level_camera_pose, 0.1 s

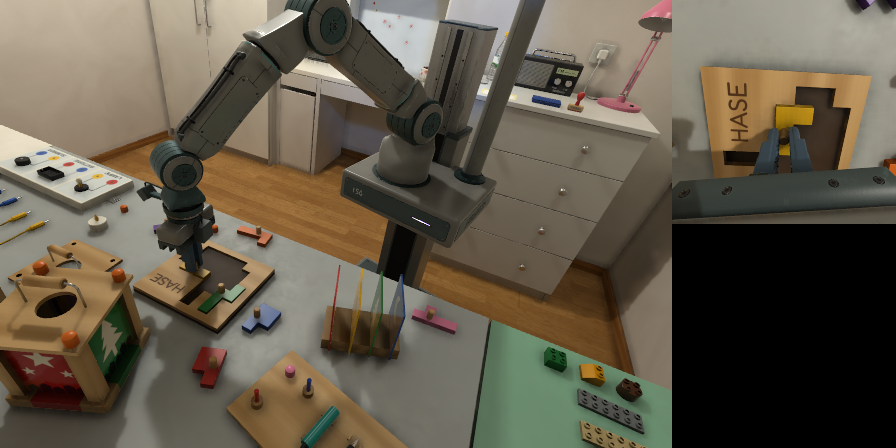R -241 523 557, 0 100 1, 30 -1 95, 11. Base. Camera 560, 6 58 82, 99 -10 0
R440631389500600501530499595011 B500500500

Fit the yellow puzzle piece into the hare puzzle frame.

R440631389500600501530499595021
